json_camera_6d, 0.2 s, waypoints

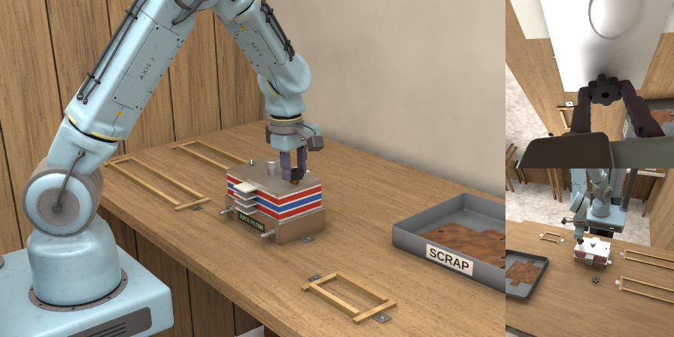R 70 9 1387, 6 94 35, 70 -29 66, 35. Base. Camera 634, -5 -94 -35
{"arm": {"position": [0.070, 0.009, 1.387], "rotation": [-0.714, -0.207, 0.669, 0.698, -0.288, 0.656], "gripper": 0.035}, "base": [0.000, 0.000, 0.000]}

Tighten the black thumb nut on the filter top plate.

{"arm": {"position": [0.065, 0.007, 1.393], "rotation": [-0.311, -0.313, 0.897, 0.949, -0.159, 0.273], "gripper": 0.000}, "base": [0.000, 0.000, 0.000]}
